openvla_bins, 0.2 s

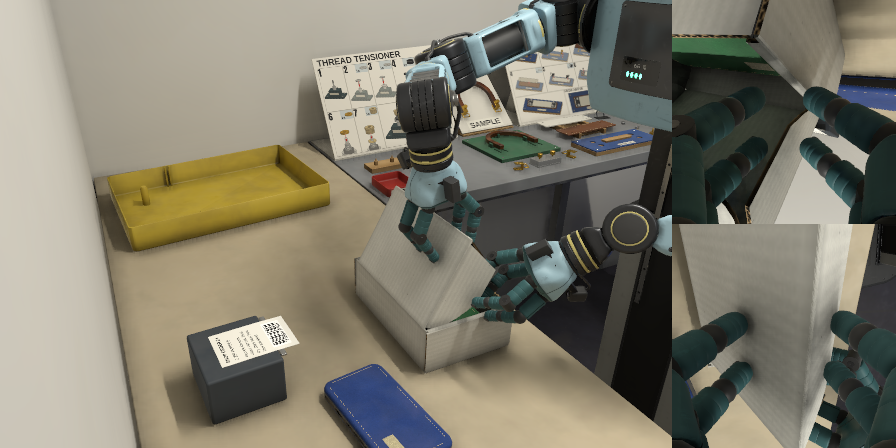R 163 26 896, 20 84 51, 88 -38 28, 49, tips 18 -29 130, 19 35 131, -19 35 131, -19 -30 131. L 221 110 878, -79 47 41, 0 66 -75, 22, tips 19 19 131, 19 -19 131, -19 -19 131, -19 19 131. Base. Camera 607, -3 -89 -45

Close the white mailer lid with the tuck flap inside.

128 128 128 128 128 128 77 128 128 128 128 126 128 128 126 128 128 129 128 134 125 130 128 128 128 51 128 128 128 128 128 128 128 128 128 128 128 128 128 128 128
